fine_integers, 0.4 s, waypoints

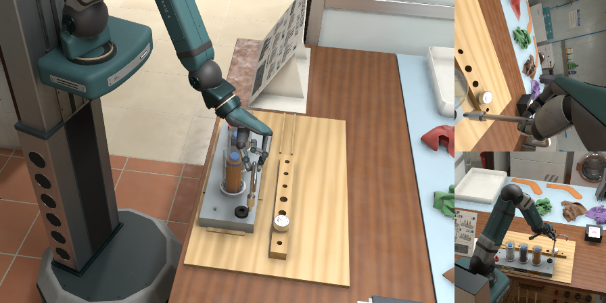R 601 -131 231, 26 -50 -83, 92 39 6, 0, tips 15 35 124, 16 55 126, 7 45 62. Base. Camera 923 -1009 1096, -31 68 -66, 90 43 3
60053,-13059,23073,14510,21465,-3787,18,1528,3480,12427,1642,5459,12557,652,4537,6241,0,0,0

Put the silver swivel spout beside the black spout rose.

57492,-12182,22370,14185,21455,-3888,0,1684,4579,12110,1819,4353,12157,651,4534,6223,0,2,11
